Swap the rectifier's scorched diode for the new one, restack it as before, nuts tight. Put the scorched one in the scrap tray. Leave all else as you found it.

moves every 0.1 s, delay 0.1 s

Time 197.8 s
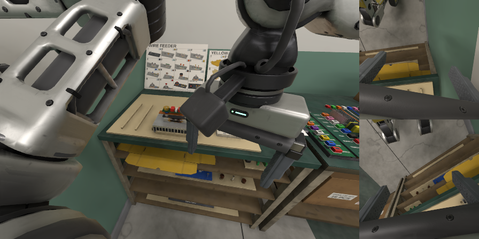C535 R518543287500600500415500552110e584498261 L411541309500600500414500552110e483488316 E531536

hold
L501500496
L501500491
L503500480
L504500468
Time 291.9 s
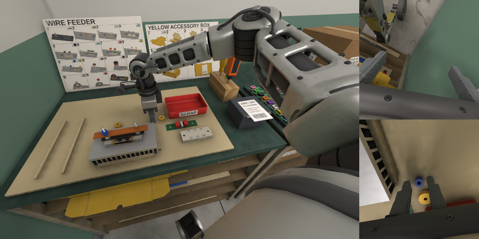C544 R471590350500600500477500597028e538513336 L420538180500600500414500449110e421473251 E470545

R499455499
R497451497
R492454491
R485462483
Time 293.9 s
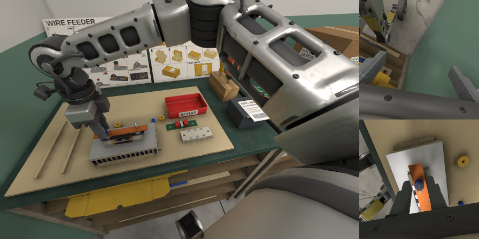C544 R442573317500600500477500597028e512503325 L420538180500600500414500449110e421473252 E470545

hold
hold
hold
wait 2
R500494500
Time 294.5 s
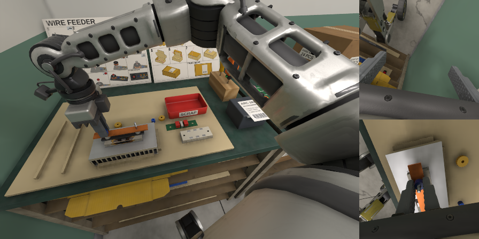C544 R442573317500600500477500597015e512503325 L420538180500600500414500449110e421473251 E470545

R500488500
R500480500
R501475502
R502477510
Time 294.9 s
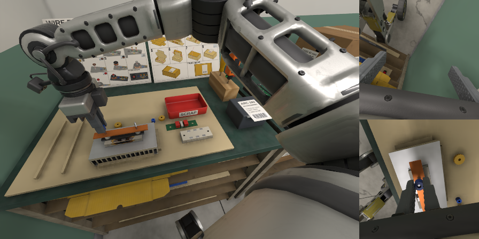C544 R442565318500600500477500597015e513499325 L420538180500600500414500449110e421473252 E470545

R503483520
R505492533
R506499543
R507509545
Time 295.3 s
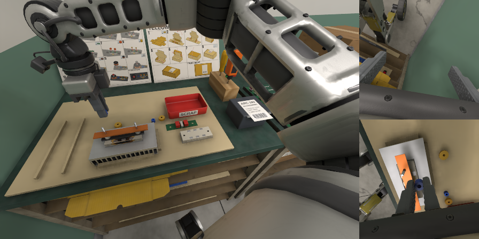C544 R444561328500600500477500597015e515499326 L420538180500600500414500449110e421473252 E470545

R506518540
R505530529e500515505
R503541518
R501547507
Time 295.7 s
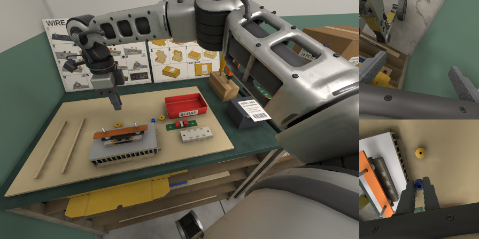C544 R446573343500600500477500597015e516507329 L420538180500600500414500449110e421473251 E470545

R500547502
R500540500
R500531499
R500520500
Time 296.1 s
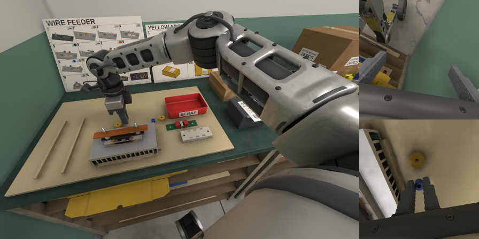C544 R446590344500600500477500597015e514516330 L420538180500600500414500449110e421473251 E470545

R500512500
R500505500
hold
hold
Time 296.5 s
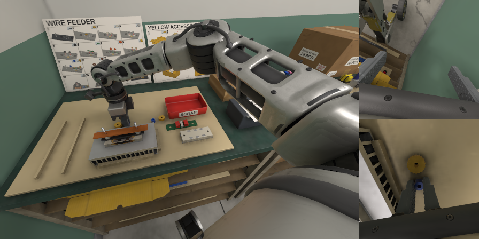C544 R447593344500600500477500597015e514518330 L420538180500600500414500449110e421473252 E470545

R500500500500500500513
hold
hold
hold
R500497500
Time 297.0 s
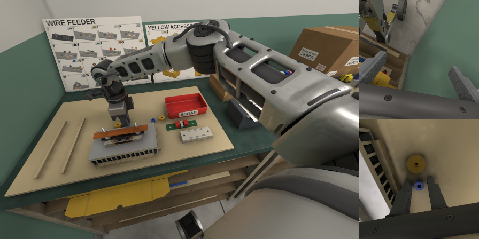C544 R447593344500600500477500597028e514518330 L420538180500600500414500449110e421473252 E470545

R500490500
R500478500
R500464500
R500453499
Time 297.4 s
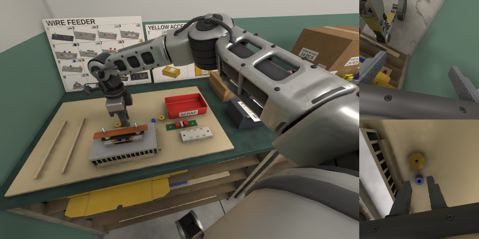C544 R447587344500600500477500597028e515515330 L420538180500600500414500449110e421473251 E470545

R500447498
R503451491500500500505
R506460479
R510474466e513476497
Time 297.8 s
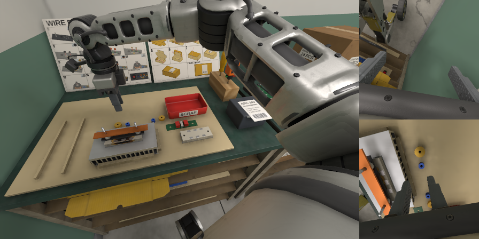C544 R447566341500600500477499597033e518505329 L420538180500600500414500449110e421473252 E470545

R513487455e514478497
R513500456
R511509465
R507519478
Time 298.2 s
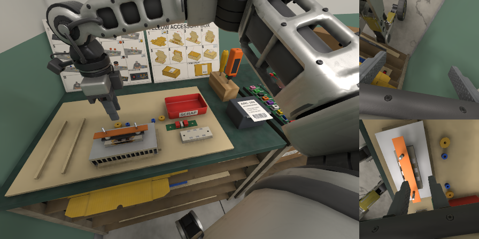C544 R452562324500600501477499597033e523497328 L420538180500600500414500449110e421473252 E470545

R503528491
R500530498
R500523500
R500512500
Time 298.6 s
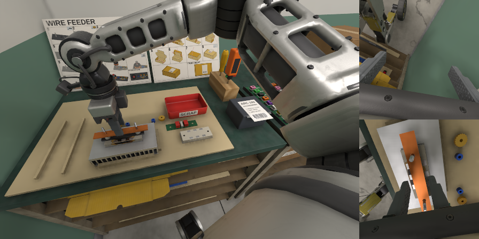C544 R454573320500600500477500597033e523500329 L420538180500600500414500449110e421473251 E470545

hold
R500501500
R500500500500500500467
hold
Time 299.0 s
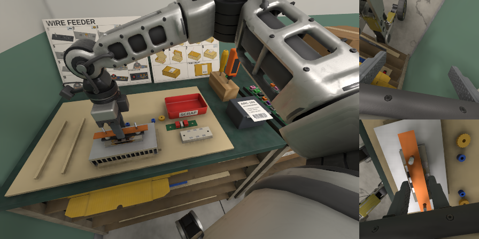C544 R454575320500600500477500597032e523501329 L420538180500600500414500449110e421473251 E470545

hold
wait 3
R500494500
R500487500
R499477500
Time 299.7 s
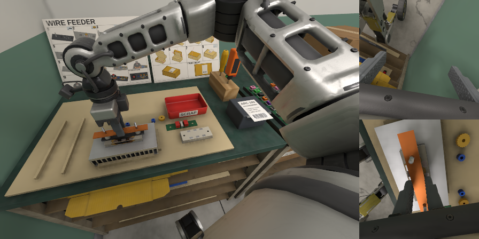C544 R454572320500600500477500597021e523500329 L420538180500600500414500449110e421473251 E470545

R500472502
R501474509
R502479518
R502489532
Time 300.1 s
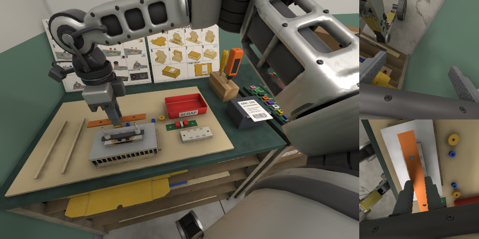C544 R454562324500600500477500597021e525497328 L420538180500600500414500449110e421473252 E470545

R503496544
R504500551
R505501553e498509503
R504506552e494511502
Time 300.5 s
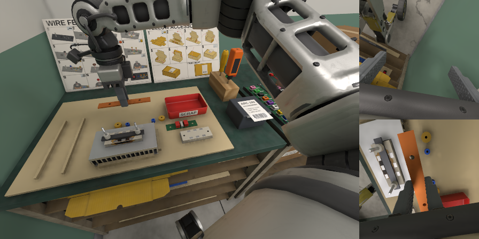C544 R455561344500600500477500597021e526501330 L420538180500600500414500449110e421473251 E470545

R503514548e490514502
R503528537e490520504
R502540524
R500548512
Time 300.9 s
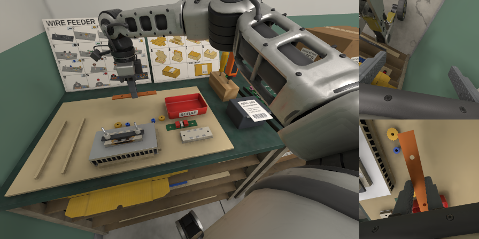C544 R457569359500600500477500597021e523506331 L420538180500600500414500449110e421473251 E470545

R500550504
R500543500
R500533499
R500522500
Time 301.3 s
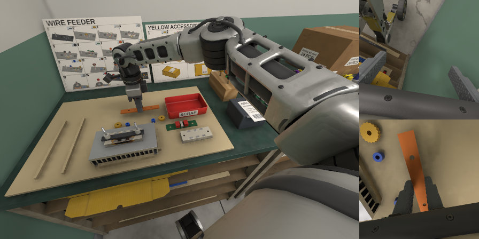C544 R457589361500600500477500597021e521517332 L420538180500600500414500449110e421473251 E470545

R500514500
R500506500
hold
hold
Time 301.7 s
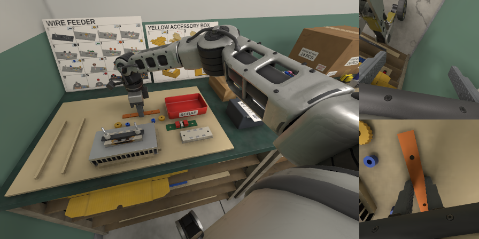C544 R457594361500600500477500597021e521520333 L420538180500600500414500449110e421473251 E470545

R500500499499500500512
hold
R500500500500500500500
hold
R500497500
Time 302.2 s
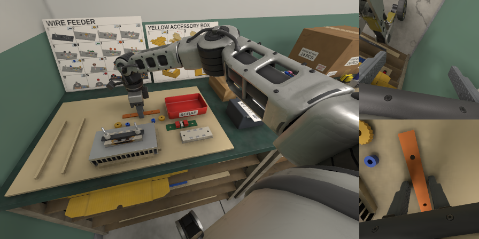C544 R457594361500600500477500597033e520521333 L420538180500600500414500449110e421473252 E470545

R500491500
R500481500
R500469500
R500458500
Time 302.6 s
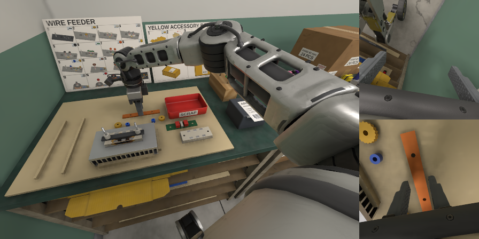C544 R457586361500600500477500597033e522517333 L420538180500600500414500449110e421473251 E470545

R500451499
R501451492500500500495
R504456482e510472497
R507468469e515473497
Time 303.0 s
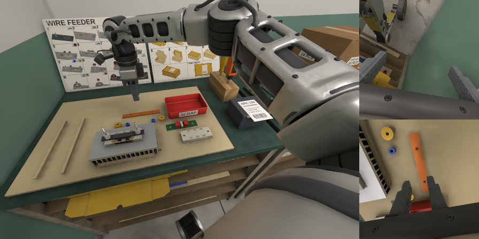C544 R457566357499600500477500597028e525506331 L420538180500600500414500449110e421473251 E470545

R509481459
R510491451
R510497449
R510501451
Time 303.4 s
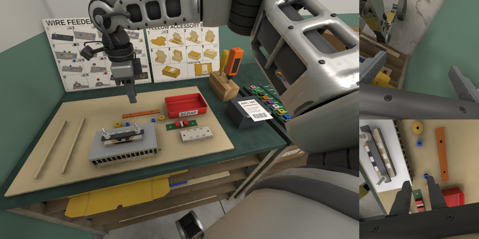C544 R461560341499600501477499597028e531499331 L420538180500600500414500449110e421473252 E470545

R509503455
R507509465
R504520479
R502529491
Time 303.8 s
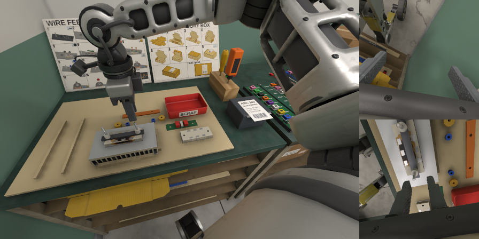C544 R464563324499600501477499597028e535496330 L420538180500600500414500449110e421473252 E470545

R500533496499500499500
R500529499e493510503
R500520500
R500511500
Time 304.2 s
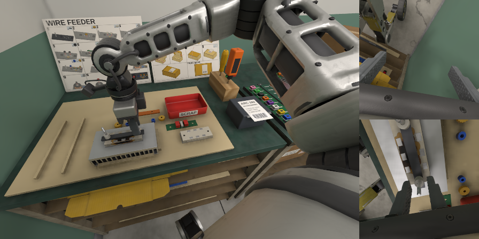C544 R465576322500600500478500597028e533501332 L420538180500600500414500449110e421473251 E470545

hold
hold
R500499500500500500472
hold
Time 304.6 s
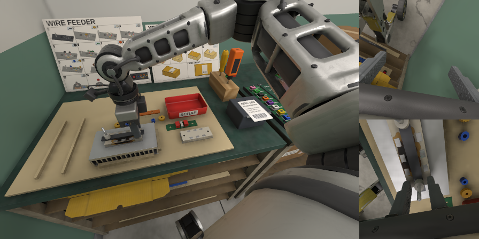C544 R465578322500600500477500597015e533502332 L420538180500600500414500449110e421473251 E470545

hold
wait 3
R500494500
R500487500
R500478500
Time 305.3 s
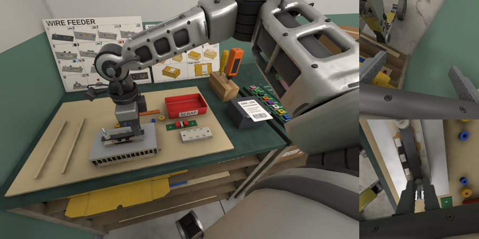C544 R465577322500600500477500597015e533502332 L420538180500600500414500449110e421473251 E470545

R500472501
R499470504
R499473509
R499482523
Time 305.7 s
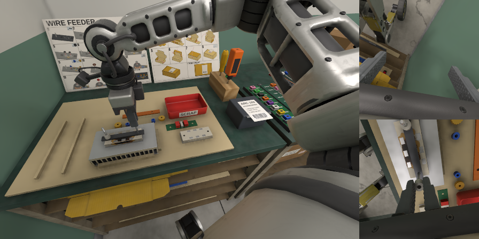C544 R464564324500600500477500597015e535496331 L420538180500600500414500449110e421473252 E470545

R498492535
R497503544
R497511546e494511503
R498525537
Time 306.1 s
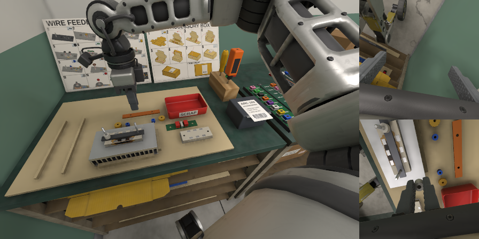C544 R464562339500600499477501597015e534500332 L420538180500600500414500449110e421473251 E470545

R498538524
R499548511501500501500
R500551504
R500545500
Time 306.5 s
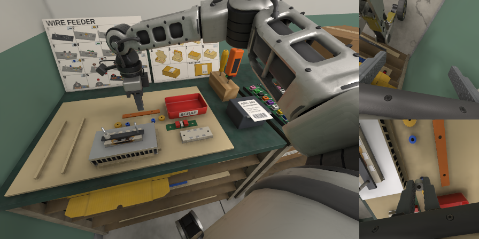C544 R463579348500600500477500597015e532509334 L420538180500600500414500449110e421473251 E470545

R500535500
R500523500
R500514500
R500507499
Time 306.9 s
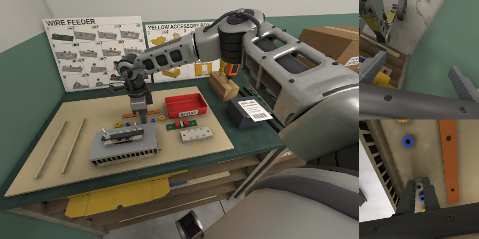C544 R463592348500600500478500597015e531515335 L420538180500600500414500449110e421473251 E470545

hold
hold
R500500500
R500500500500500500513
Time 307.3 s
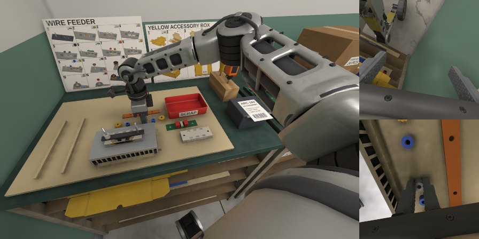C544 R463593348500600500478500597015e530515335 L420538180500600500414500449110e421473252 E470545

hold
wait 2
R500499500
R500493500
R500484500
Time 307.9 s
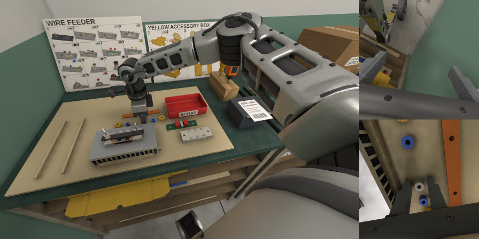C544 R463593348500600500478500597028e531515335 L420538180500600500414500449110e421473251 E470545

R500470500e502483498
R499458500e502476496
R498449498
R496448493
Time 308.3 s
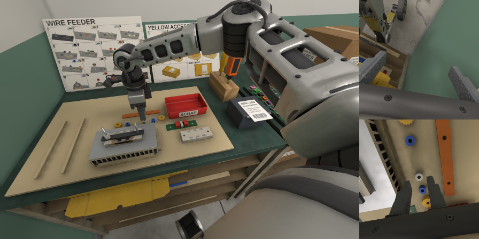C544 R463579348500600500478500597028e532506333 L420538180500600500414500449110e421473252 E470545

R488455482
R479467471
R473482461
R470493456
